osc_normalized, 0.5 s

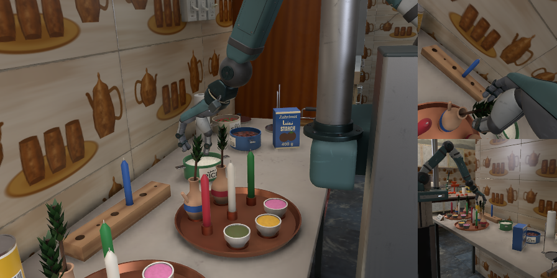R 186 511 205, 4 2 -100, 22 98 3, 46, tips 15 16 125, 24 78 125, 6 77 125. Base. Camera -639 168 529, 89 33 -32, 33 -94 -5

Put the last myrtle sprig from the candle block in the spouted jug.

[0.008, -0.024, -0.002, -0.027, 0.051, -0.067, 0.03, 0.000, 0.000, 0.000, 0.000, 0.000, 0.000, 0.000, 0.000, 0.000, 0.000, 0.000, 0.000]
